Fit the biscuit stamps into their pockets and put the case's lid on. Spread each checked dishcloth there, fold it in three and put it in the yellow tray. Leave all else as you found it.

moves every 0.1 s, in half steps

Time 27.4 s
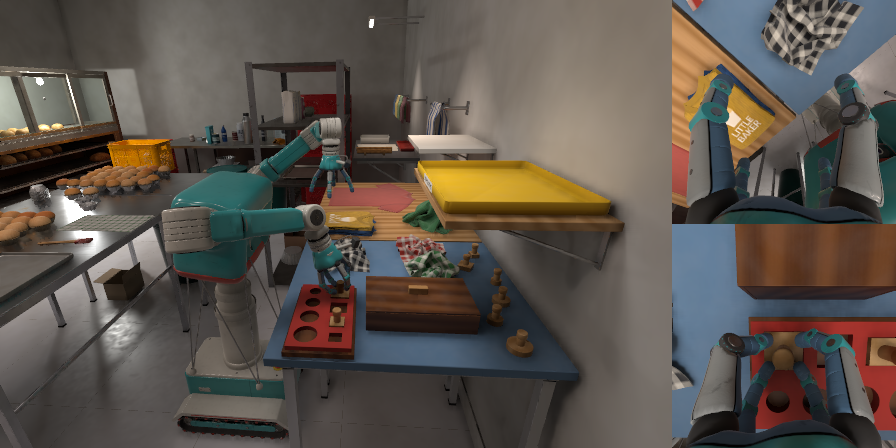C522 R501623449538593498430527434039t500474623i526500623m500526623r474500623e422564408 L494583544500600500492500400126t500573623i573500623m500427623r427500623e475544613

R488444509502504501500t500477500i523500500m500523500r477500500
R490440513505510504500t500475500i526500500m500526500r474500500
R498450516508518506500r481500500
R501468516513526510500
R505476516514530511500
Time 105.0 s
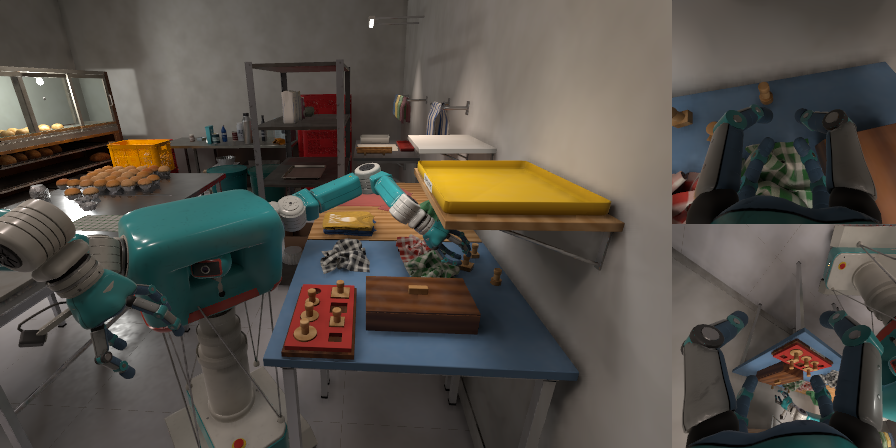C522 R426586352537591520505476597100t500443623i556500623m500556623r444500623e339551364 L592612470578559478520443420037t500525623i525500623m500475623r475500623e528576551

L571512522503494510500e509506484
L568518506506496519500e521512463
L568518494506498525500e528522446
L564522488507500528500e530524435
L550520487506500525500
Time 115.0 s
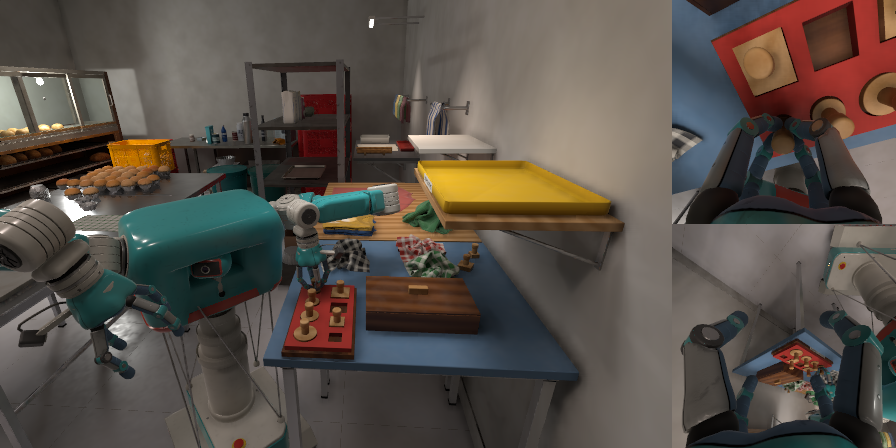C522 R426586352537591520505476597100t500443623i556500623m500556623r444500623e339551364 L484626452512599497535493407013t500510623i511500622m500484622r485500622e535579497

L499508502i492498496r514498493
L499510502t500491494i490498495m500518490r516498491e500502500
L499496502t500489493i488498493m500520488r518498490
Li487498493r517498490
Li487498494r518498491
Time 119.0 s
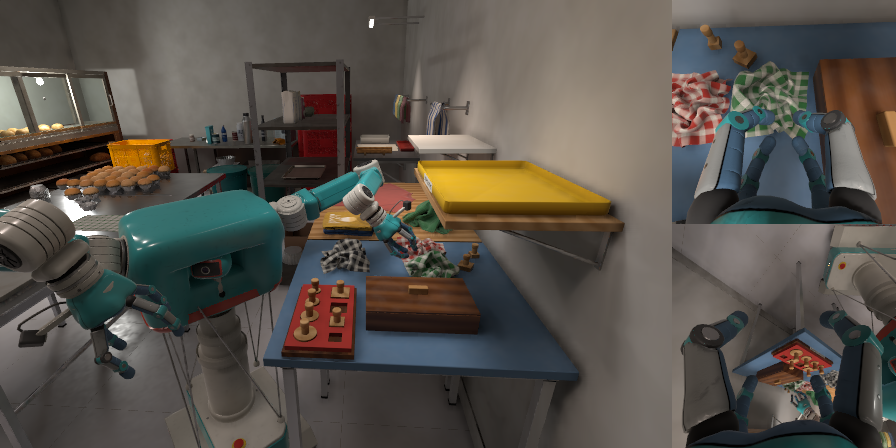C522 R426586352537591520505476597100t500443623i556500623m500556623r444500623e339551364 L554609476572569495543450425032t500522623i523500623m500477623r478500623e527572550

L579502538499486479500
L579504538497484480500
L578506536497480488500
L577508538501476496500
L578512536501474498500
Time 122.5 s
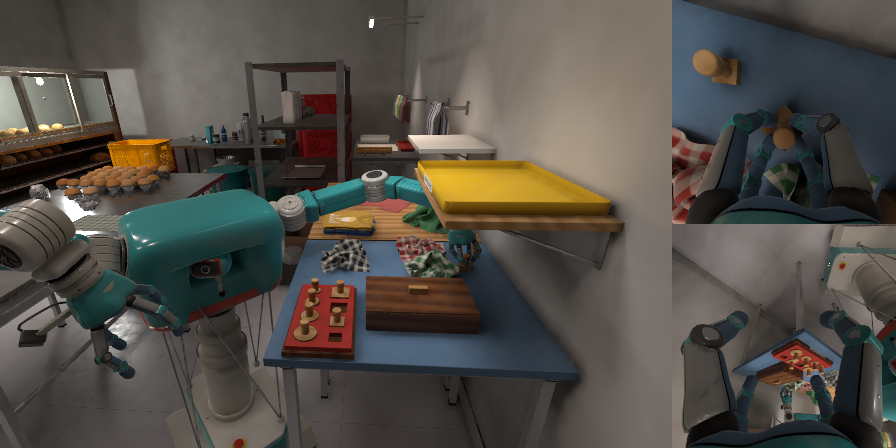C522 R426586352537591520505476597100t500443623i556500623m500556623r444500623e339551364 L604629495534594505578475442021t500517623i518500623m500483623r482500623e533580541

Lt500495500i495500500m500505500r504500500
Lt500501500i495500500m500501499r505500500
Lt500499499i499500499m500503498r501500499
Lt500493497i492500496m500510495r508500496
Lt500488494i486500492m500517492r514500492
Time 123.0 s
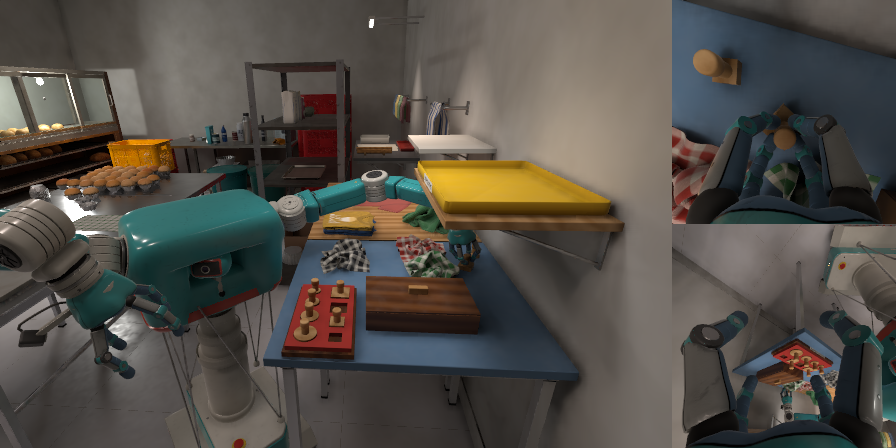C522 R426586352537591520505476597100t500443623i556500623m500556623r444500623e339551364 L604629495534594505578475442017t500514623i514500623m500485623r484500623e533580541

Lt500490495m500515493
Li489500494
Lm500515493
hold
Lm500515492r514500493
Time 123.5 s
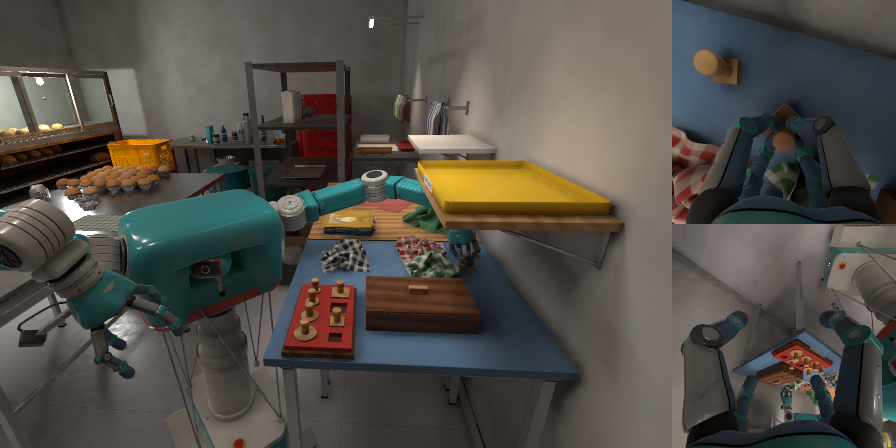C522 R426586352537591520505476597100t500443623i556500623m500556623r444500623e339551364 L604629495534594505578475442013t500512622i512500622m500486623r485500622e533580541

Li489500494m500516492
Lt500491496i488500494
Li488500493m499516491r515500492
Lt500491495m499517491
Li487500493m499517491r516500492
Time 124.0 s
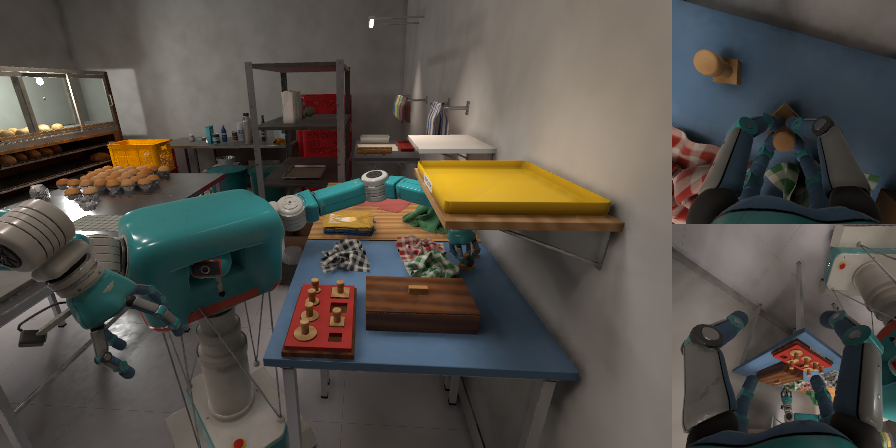C522 R426586352537591520505476597100t500443623i556500623m500556623r444500623e339551364 L604629495534594505578475442013t500512622i512500622m500486623r485500622e533580541

Lt500490495m499518491
Lm499518491
Lt500490494i486500492m499518490r517500491
Lm499519489
L502500501t500489494m499519489
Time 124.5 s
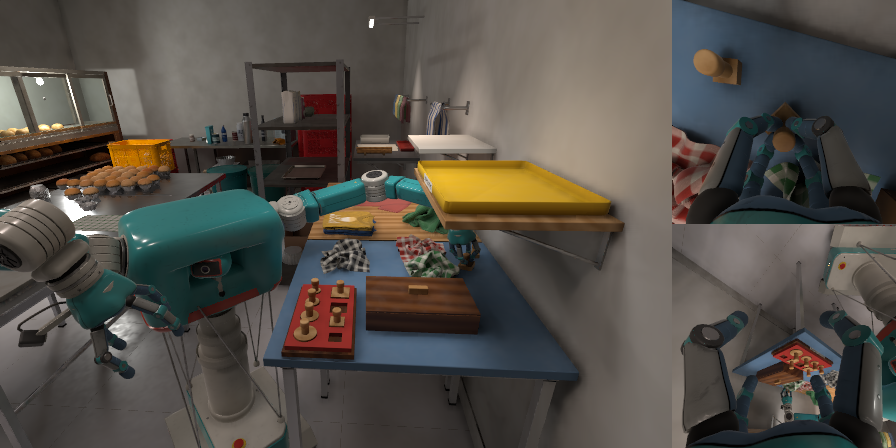C522 R426586352537591520505476597100t500443623i556500623m500556623r444500623e339551364 L604629495534594505578475442013t500512622i512500622m500486623r485500622e533580541

Lm499519489r518499490
Li485499491m499519489
L499496502501500496500i485499491m498519489r518499490
L497490500503498490500i485499491m498519489r518499490
L493482500504498481500i485499491m498519489r518499490
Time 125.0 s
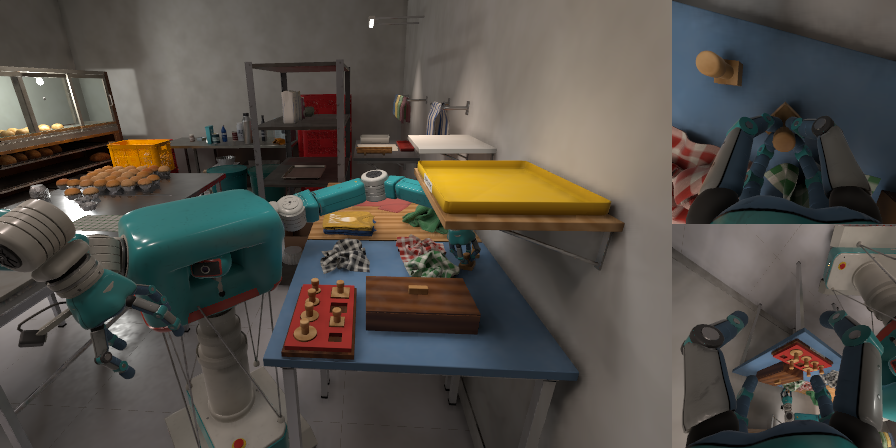C522 R426586352537591520505476597100t500443623i556500623m500556623r444500623e339551364 L604628495537593507577473442013t500512622i511500622m500486623r485500622e533580542

L488472499506500472500i485499492m498519489r518499490
L486468499507500468500i485499492m498519489r518499490
L484468498505500466500i486499492m498519489r518499490
L484470498506500469500i486499492m498520489r518499490
L481468498507500468500i486499492m498520489r518499490
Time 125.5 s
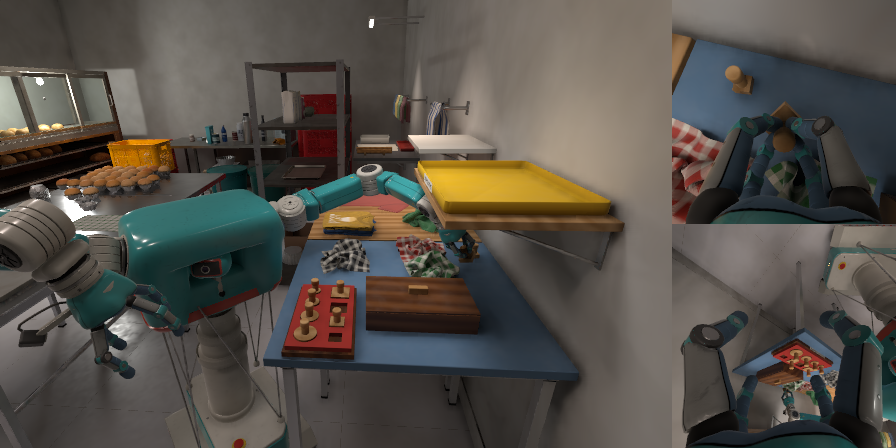C522 R426586352537591520505476597100t500443623i556500623m500556623r444500623e339551364 L601620494562578512567456440013t500512622i511500622m500486623r485500622e529576549

L480468497505500466500i486499492m498520489r518499490
L476470495505500466500i486499492m498520488r518499490
L468472489505504474500i486499492m498520488r518499490
L456474479503512482500t499489494i486499492m497520488r518499490
L441476468500520490500t499489494i486499492m497520488r518499490
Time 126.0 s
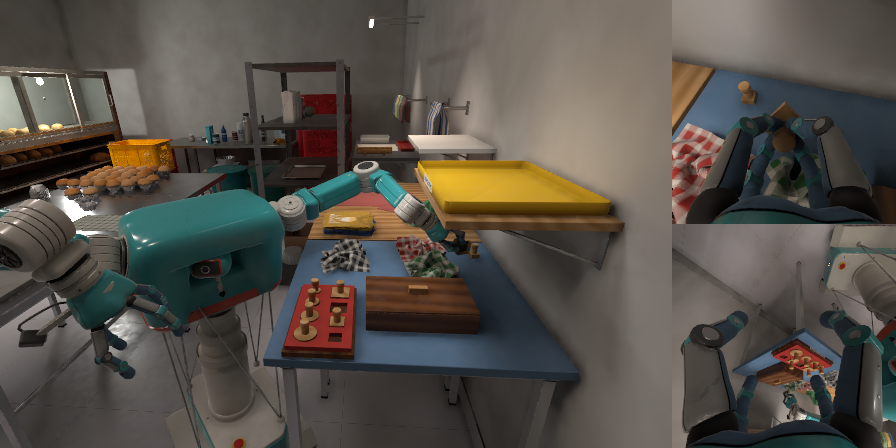C522 R426586352537591520505476597100t500443623i556500623m500556623r444500623e339551364 L593613491580558512551443436013t500512622i511500622m500486623r485500622e526574553

L430484460500524497500t499489494i486499492m497520489r518499490
L424488455500526503500t499489494i486499492m497520489r519499490
L422490454500528503500t499489494i486499492m497520488r519499490
L422490454499528504500t499489494i486499492m497520488r519499490
L422492454501526508500t499489494i486499492m497521488r519499489
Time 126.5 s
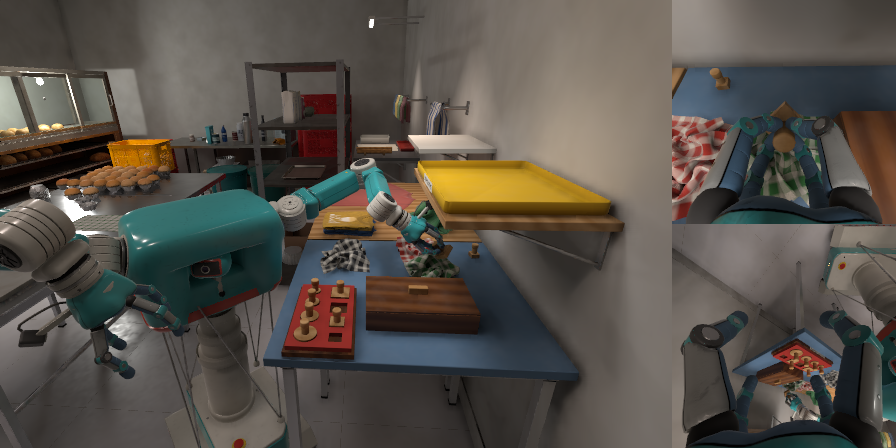C522 R426586352537591520505476597100t500443623i556500623m500556623r444500623e339551364 L573610478581558492534443425013t500512622i511500622m500486623r485500622e524572555

L422492454504524511500t499489494i486499492m497520488r519499489
L424492455506522515500t499489494i486499492m497520488r519499489
L422494454507524518500t499489494i486498492m497520488r519499489e515498471
L422494454507522520500t499489494i486498492m497520488r519498489
L422492454508522519500t499489494i486498492m497520488r519498489
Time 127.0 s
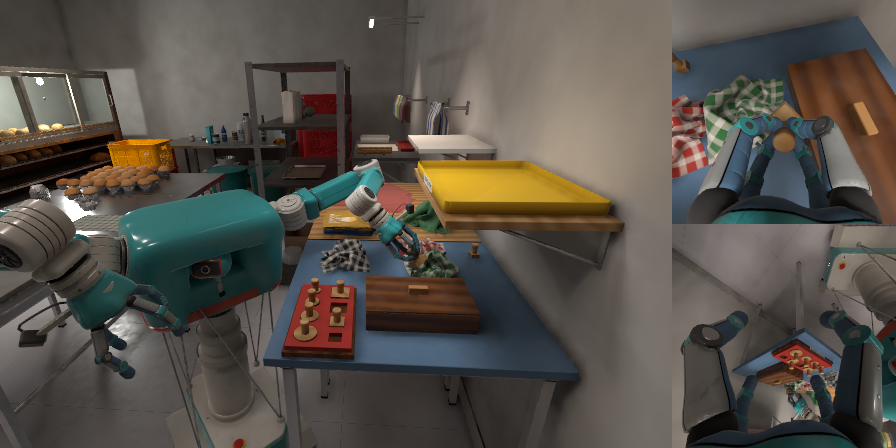C522 R426586352537591520505476597100t500443623i556500623m500556623r444500623e339551364 L551609465568570479524451416013t500512622i511500622m500486623r485500622e528572548

L422494454508522519500t499489494i486498492m497520488r519498489
L422494454507522520500t499489494i487498492m497520488r519498489
L422494454507522520500t499489494i487498493m497520488r520498489
L422494454508522519500t499489494i487498493m497520488r520498489
L422496454508522519500t499490494i487498493m496520488r520498489e514496432
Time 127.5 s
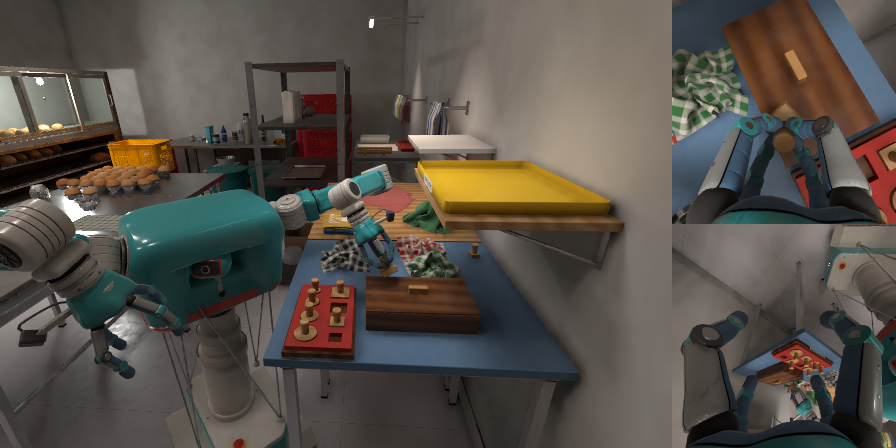C522 R426586352537591520505476597100t500443623i556500623m500556623r444500623e339551364 L530608452549583472513462409013t500512622i511500622m500486623r485500622e534573532

L428496456510522520500t499490494i487498493m496520488r519498489
L436498462514518521500t499490494i487498493m496521488r519498489
L444502465519516522500t499490495i487498493m496521488r519498489
L447504467519516522500t499490495i487498493m496520488r519498489
L447504467519516522500t499490495i487498493m496520488r519498489
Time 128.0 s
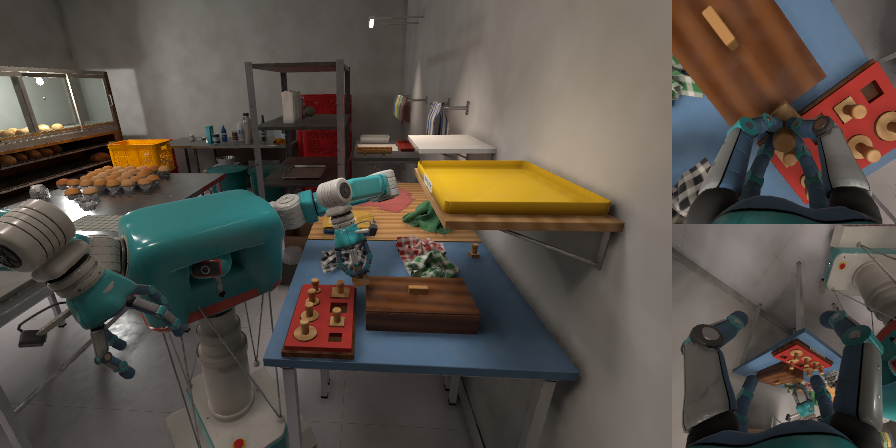C522 R426586352537591520505476597100t500443623i556500623m500556623r444500623e339551364 L512609441527594478502477403013t500512622i511500622m500486623r485500622e536573513

L447504467519516522500t499490494i487498493m496521488r519498489
L453514469519514522500t499490494i487498493m496521487r519498488
L461528475518512519500t499490494i487498493m496521488r519498489
L470538483514508515500t499490494i487498493m496520488r519498489
L486542492508502509500t499490495i487498493m496520488r518498490
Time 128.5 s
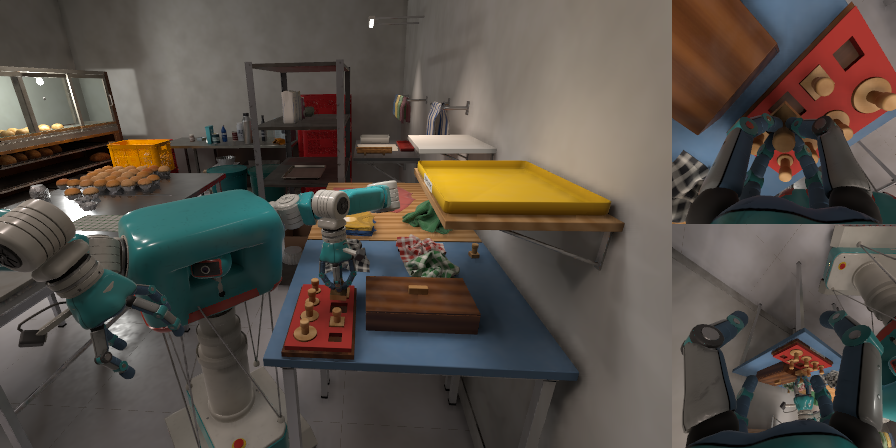C522 R426586352537591520505476597100t500443623i556500623m500556623r444500623e339551364 L500616434507599493493493400013t500512622i511500622m500486623r485500622e534577497

L497532500505500504500t499490495i487498493m496520488r518498489
L500514503t499490494i488498493m496521487r519498489
Lt499490494i488498493m496521487r519498489
Lt499490494i488498493m496520488r519498489
Lt499490495i488498493m496520488r519498489
Lt499490495i488498494m496520488r519498489
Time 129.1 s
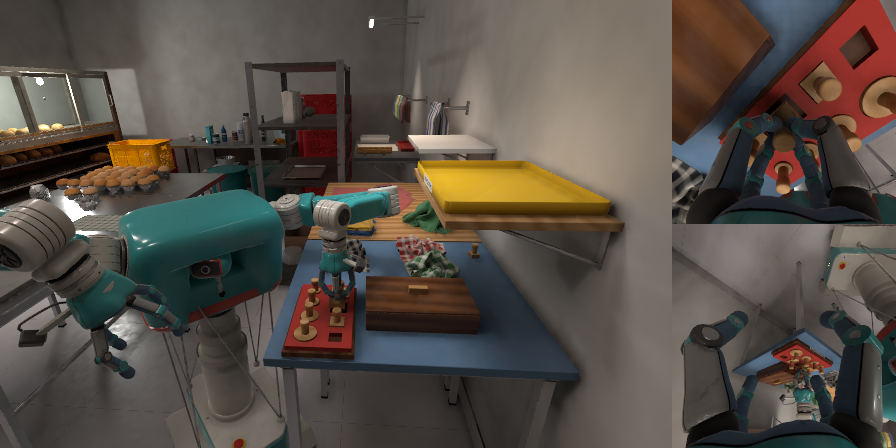C522 R426586352537591520505476597100t500443623i556500623m500556623r444500623e339551364 L500621434505600495493495400013t500512622i511500622m500486623r485500622e535580497

Lt499490495i488498494m496520488r519498489
L497494500t499490495i488498494m496520488r519498489
Lt499490495i488498494m496520488r519498489
Lt499490495i488498494m496520488r519498489
Lt499490495i488498494m496520488r519498489
Lt499490494i488498493m496520487r519498488
Lt499490494i488498493m496520487r520498488
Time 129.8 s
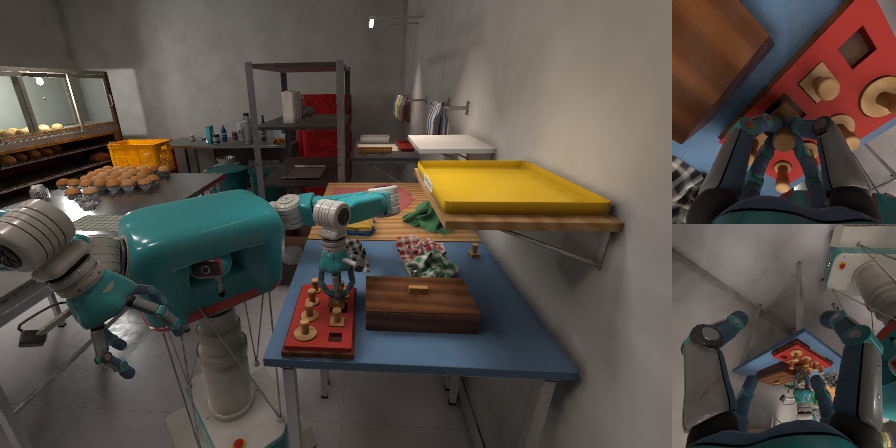C522 R426586352537591520505476597100t500443623i556500623m500556623r444500623e339551364 L499620434505600495493495400013t500512622i512500622m500486623r485500622e535580496

L500500500t499490495i488498494m496520488r519498489
L500502500500500497500t499490495i488498494m496520488r519498489
L501504498498500496500t499490495i488498494m496520488r519498489
L501506498496498495500t499490495i488498494m496520488r519498489
L503506500498498496500t499490495i488497494m495520488r519498489
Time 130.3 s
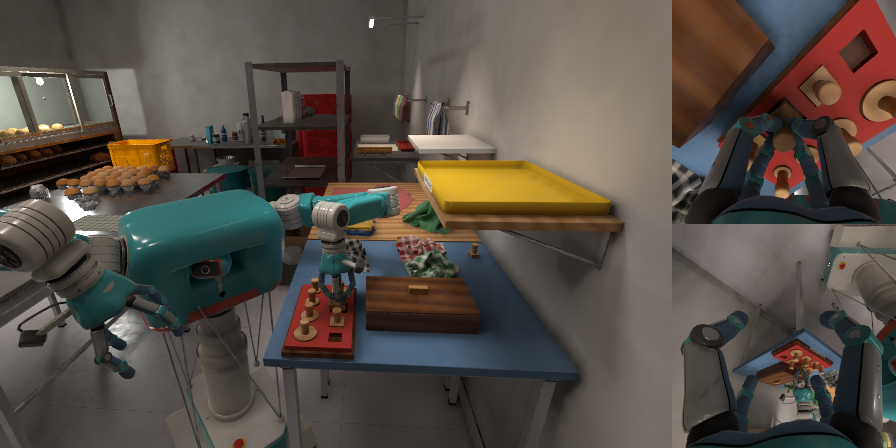C522 R426586352537591520505476597100t500443623i556500623m500556623r444500623e339551364 L500622433508599494494494400013t500512622i512500622m500486623r486500622e535580496

L502502501500500497500t499490495i488497494m495520488r519498489
L500500500t499490495i488497494m495520488r519498489
Lt499490494i488497494m495520488r519498489
Lt499490494i488497494m495520488r519498489
L499496502t499490495i488497494m495520488r519498489
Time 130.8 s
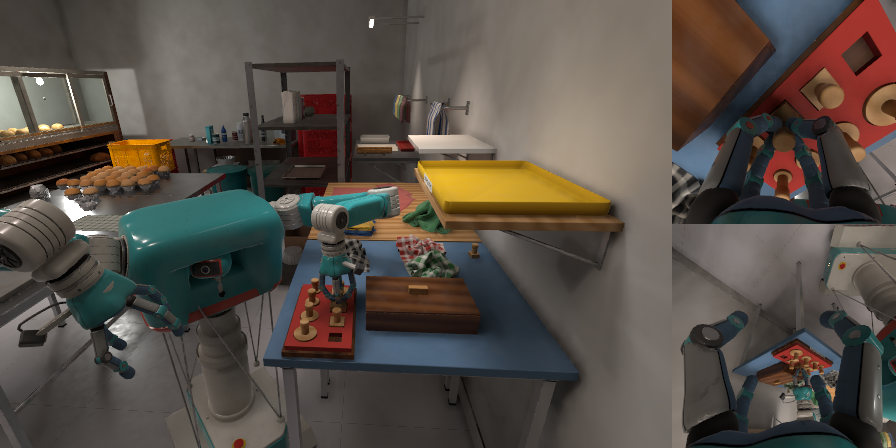C522 R426586352537591520505476597100t500443623i556500623m500556623r444500623e339551364 L500623433509599494494494400013t500512622i512500622m500486623r486500622e535580496

Lt499490495i488497494m495520488r519498489
L499498502500500497500t499490495i488497494m495520488r519497489
L499500502498500496500t499490495i488497494m495520488r519497489
L499504502t499490495i489497494m495520488r519497489
L499506502t499490495i489497494m495520488r519497489
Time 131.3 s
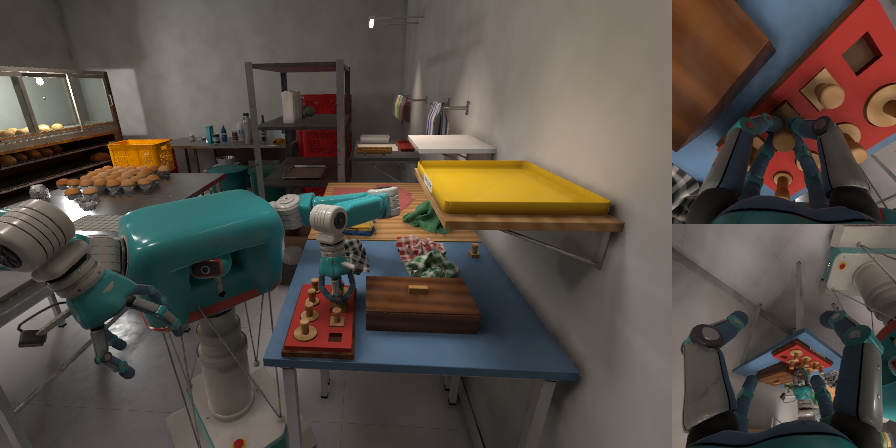C522 R426586352537591520505476597100t500443623i556500623m500556623r444500623e339551364 L500623433511599493493493400013t500512622i512500622m500486623r486500622e535581496

L499506502t499490494i489497494m495520488r519497489
L499506502t499490494i489497494m495520488r519497489
L499506502t499490494i489497494m495520488r519497489
L499508502t499490495i489497494m495520488r519497489
L499508502t499490495i489497494m495520488r519497489
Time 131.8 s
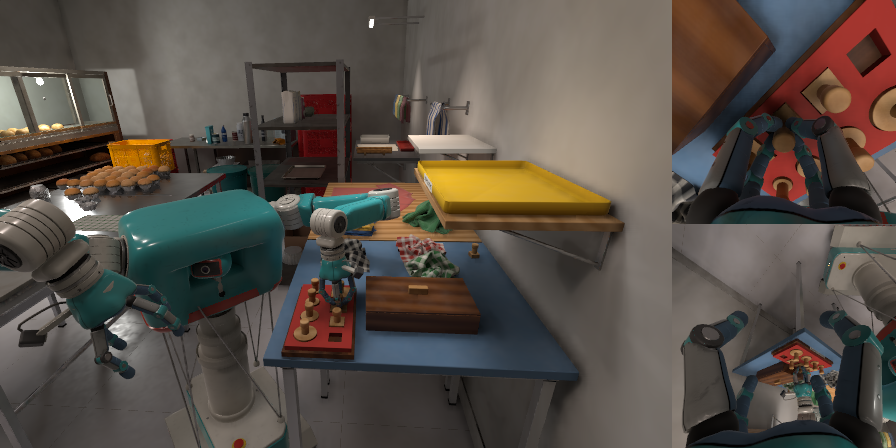C522 R426586352537591520505476597100t500443623i556500623m500556623r444500623e339551364 L500626433511599493494493400013t500512622i511500622m500486623r486500622e535582496

L499506502t499491495i489497494m495520488r519497489
L499498502t499491495i489497494m495520488r519497489
Lt499491495i489497494m495520488r519497489
Lt499491495i489497494m495520488r519497489
Lt499491495i489497494m495520488r519497489
Lt499491495i489497494m495520488r519497489
Lt499491495i489497494m495520488r519497489
Lt499493496i492498496m498516492r514498492
Lt500498499i497499499m499506498r505499498
Lt500501500i501500500m500499500r499500500
L499498502t500502500i502500500m500498500r498500500
Lt500503500i503500500m500497500r497500500
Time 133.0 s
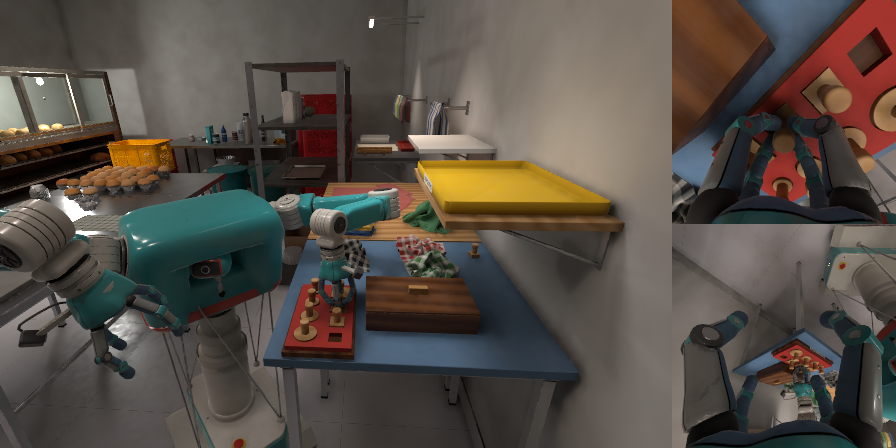C522 R426586352537591520505476597100t500443623i556500623m500556623r444500623e339551364 L500626433511599493494493400017t500514622i514500622m500484623r483500622e535582496

Lt500504500i504500500m500496500r496500500
Lt500507500i507500500m500495499r494500500
Li506500501m500496500r497500501
Lt500504501i505500501m500497500r498500501
hold
hold
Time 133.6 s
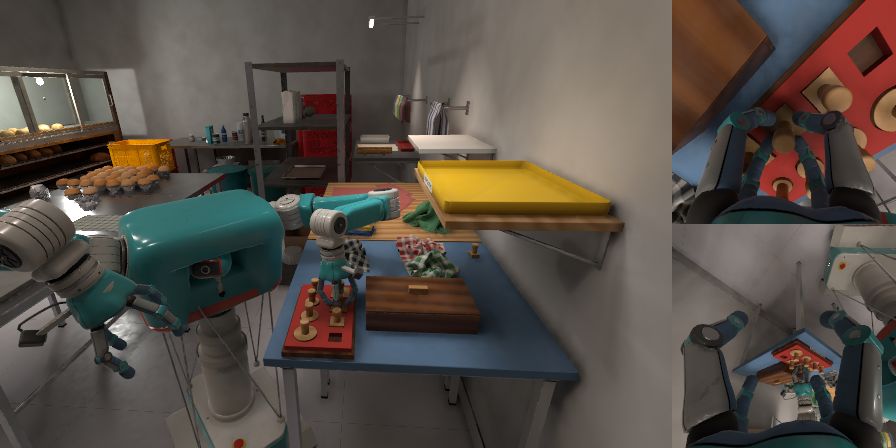C522 R426586352537591520505476597100t500443623i556500623m500556623r444500623e339551364 L500626433511599493494493400030t500522623i521500623m500478623r478500623e535582496

hold
L499478502
L500456503
L507438510497498498500
L518432519494496495500
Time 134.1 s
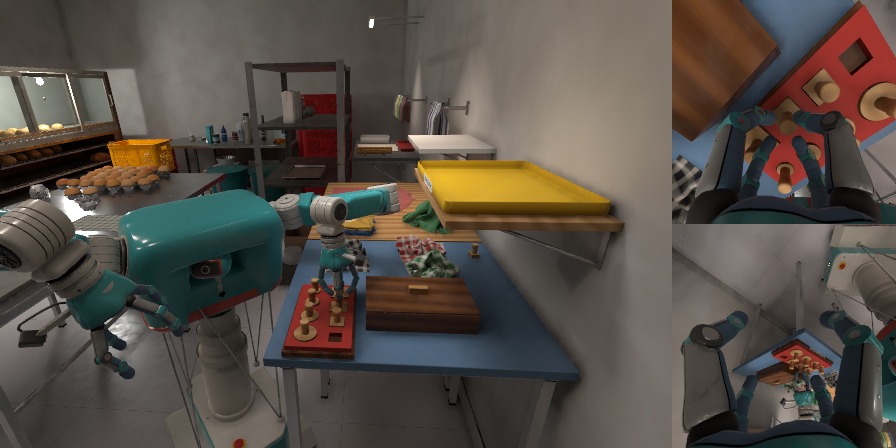C522 R426586352537591520505476597100t500443623i556500623m500556623r444500623e339551364 L501616434512599491494492400031t500522623i522500623m500478623r478500623e535578497

L535448534487492488500
L549468547480490483500
L556480555477488480500
L559484558476488479500
L559486558479488479500
